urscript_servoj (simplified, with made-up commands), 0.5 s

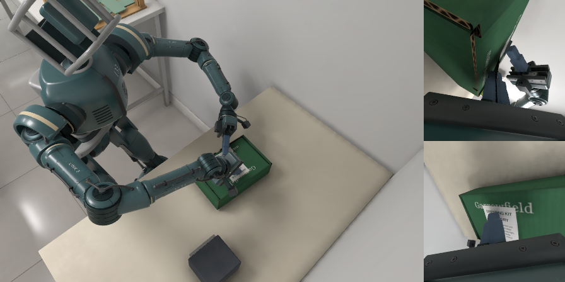R joints 97 24 -106 82 102 -40 85, 584 8 96, 31 53 -79, -40 -68 -62, 0. L joints 53 50 -67 99 130 -29 35, 515 65 91, 30 -92 -26, 29 -17 94, 0. Torso joints 365. Base. Camera 687 -528 1046, -20 53 -82, 92 39 3
right: servoj([1.6907, 0.4165, -1.8468, 1.4303, 1.7734, -0.7001, 1.4785])
right: rq_move(255)
left: servoj([0.9253, 0.8661, -1.1658, 1.7204, 2.2701, -0.5130, 0.6098])
left: rq_move(254)
set_torso([0.365])
set_base([0.000, 0.000, 0.0000])

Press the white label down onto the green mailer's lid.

right: servoj([1.6645, 0.3916, -1.8705, 1.3974, 1.7720, -0.6637, 1.4660])
left: servoj([0.9226, 0.8619, -1.1650, 1.7143, 2.2715, -0.5141, 0.6064])
left: rq_move(224)
